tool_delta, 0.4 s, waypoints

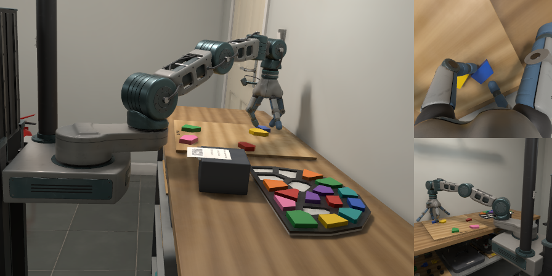R 235 315 1450, 0 100 0, 97 0 26, 41, tips 0 -30 157, 124 0 138, 0 30 157, -124 0 138. Base. Camera 359, 2 26 97, 100 -9 0

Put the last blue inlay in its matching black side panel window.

R501499509500500500501t500500500i501500500m500500500r500500500 B500500500
